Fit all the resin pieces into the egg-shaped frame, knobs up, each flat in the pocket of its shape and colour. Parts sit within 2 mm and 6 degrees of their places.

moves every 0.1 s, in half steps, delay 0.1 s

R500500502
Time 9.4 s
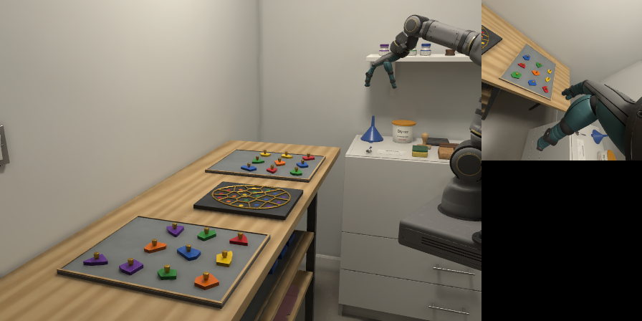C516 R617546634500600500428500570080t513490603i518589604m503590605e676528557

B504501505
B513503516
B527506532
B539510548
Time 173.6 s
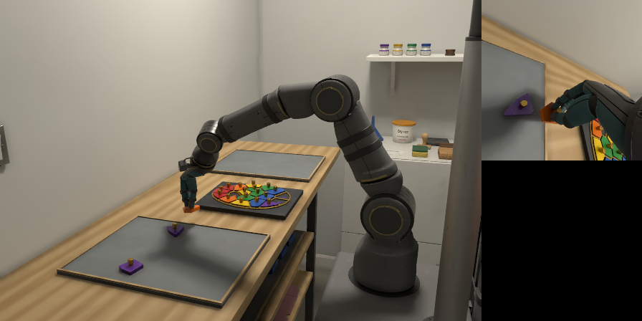C516 R466609531499599490442507581004t513530604i521546605m506548605e548534481

R574498637493436511500
R574496637493434513500
R574498637491434513500
R572504633491436515500e543576628
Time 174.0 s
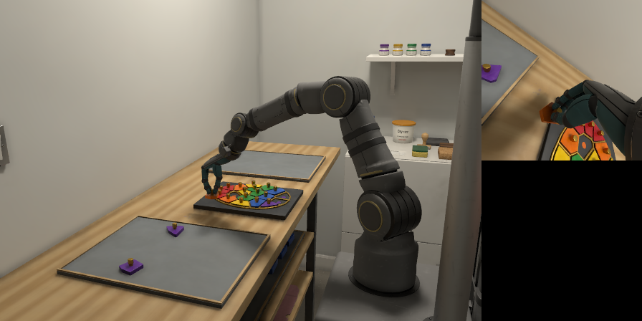C516 R480609557498599485412505547004t513530604i521546605m506548605e559538502

R567514624491440515500
R556522601495452513500
R539528566497466508500
R520526534498482504500
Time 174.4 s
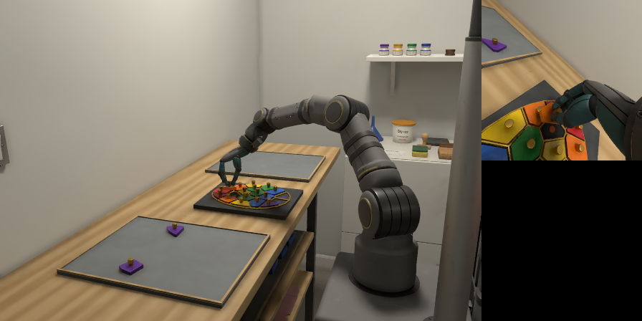C516 R490612576496598480402500518004t513530604i521546605m506548605e563554521

R507518511
hold
R500502500
hold
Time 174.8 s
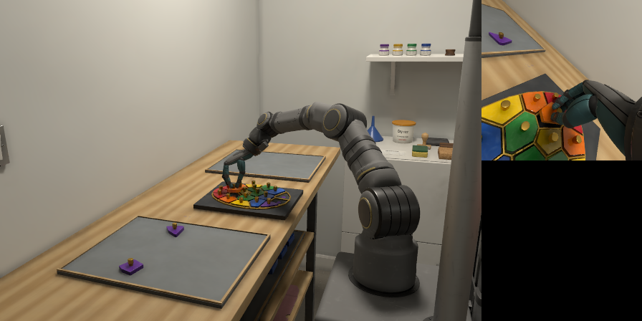C516 R491614578496598479401499514004t513530604i521546605m506548605e563556523

hold
R500506500504502502500
R502512498508504503500
R502512500508504503500
R502510500
R500506504
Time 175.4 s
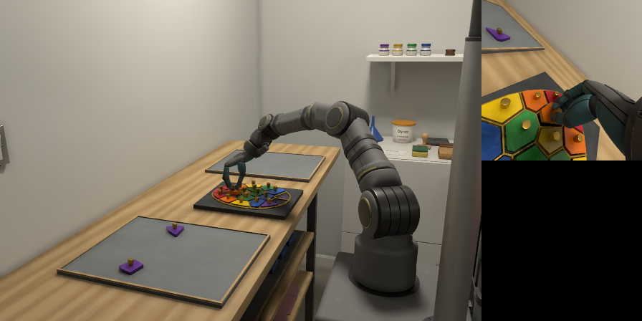C516 R492616578494598483401497516004t513530604i521546605m506548605e564555522

R501504506504500500500
R500504504514500499500
R500506498526500497500
R499508492532500497500t502511496i498493497
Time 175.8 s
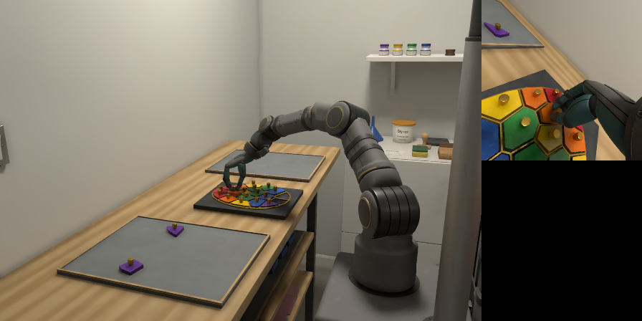C516 R492617579494599488401496516004t513530604i521546605m506548605e565553520

R499508490530500497500
R499506492520500498500
hold
hold
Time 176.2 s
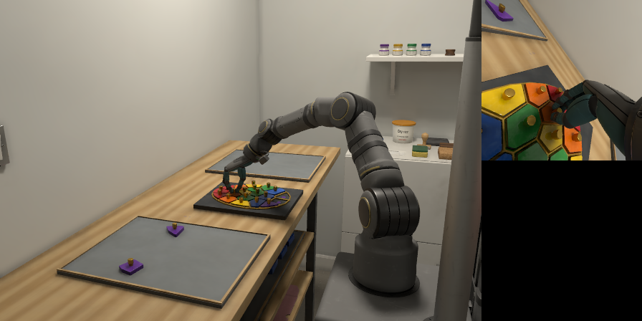C516 R492618578496600503401495515004t513530604i521546605m506547605e566548517

hold
Rt501508497i498495498m500495498
R500498500t500503499i499499499m500498499
Rt500499500i500501500m500501500
R500496500t500499500
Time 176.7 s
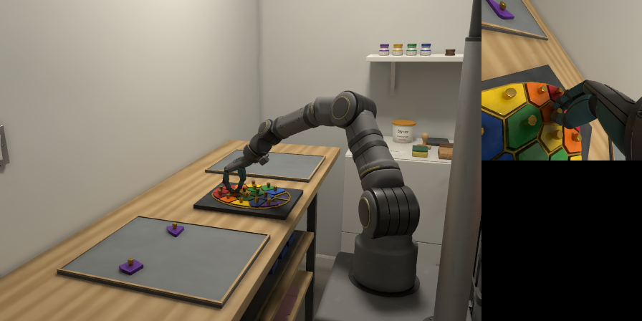C516 R492618578496600504401495515006t513529604i521547605m506548606e566548516

R498492500t500498500i500502500m500502500
R498486500t500498500i500502500m500503500
R498474498500498500500t500495500i500508500m500507500
R495468492500496500500t500490500i500513500m500511500
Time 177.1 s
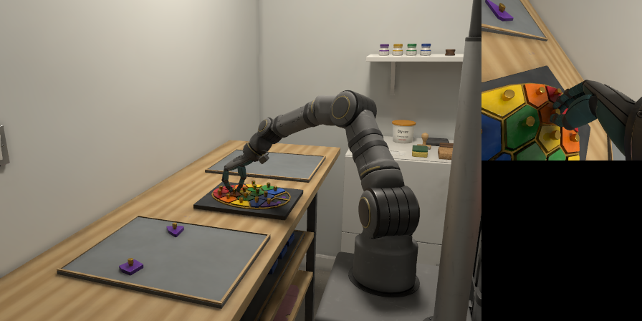C516 R492617578496600504401495515010t513527604i521549605m506551606e566547516

R481470472500486500500t500490500i500512500m500510500
R464478445500472498500
R441488410500454496500t500497500i499503500
R424496383500442496500
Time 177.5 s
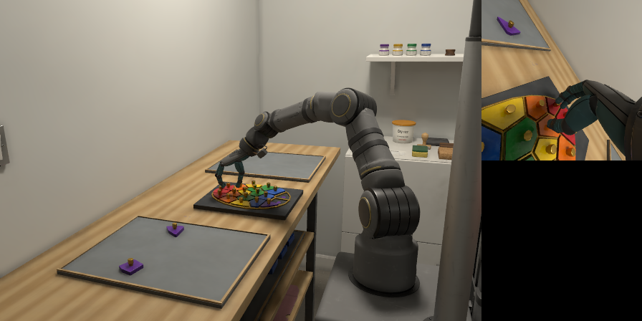C516 R488612572496600504400496505032t513517604i521562605m506562606e566546514

R414500366499434494500
R411500360499430494500
R409498360497430494500
R412500362498430496500
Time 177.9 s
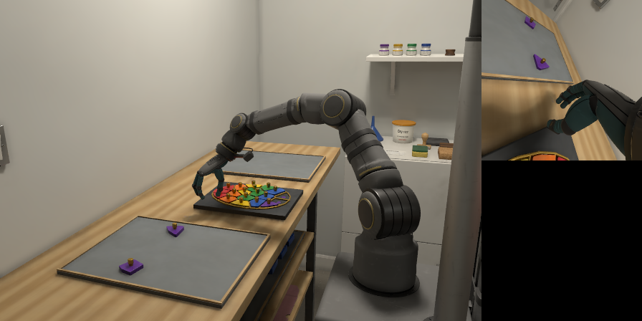C516 R471611545498600503408500460033t513516604i520562605m506562606e557547513

R414506366496432496500
R421514373498438496500
R438518402498452498500
R457520434498468500500
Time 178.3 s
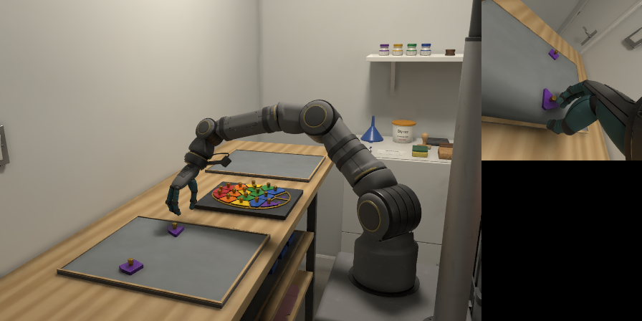C516 R457613523500600501430501428033t513516604i520562605m506562606e544554512

R479514468498482500500
hold
hold
R500500500
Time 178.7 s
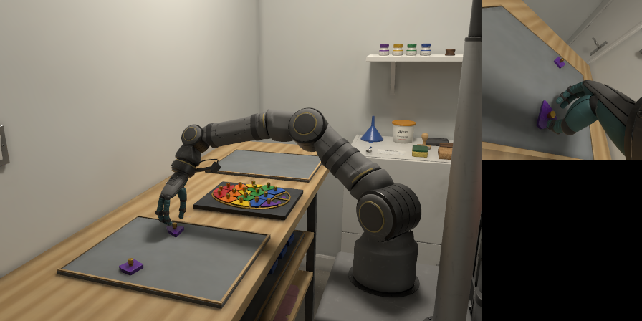C516 R454615518500600500436500423033t513516604i520562605m506562606e540557512

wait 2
R500508500t500506500i500495500m500494500
R500516502
R502520502i500495500m500494500
R500518502t500504500i500495500m500494500
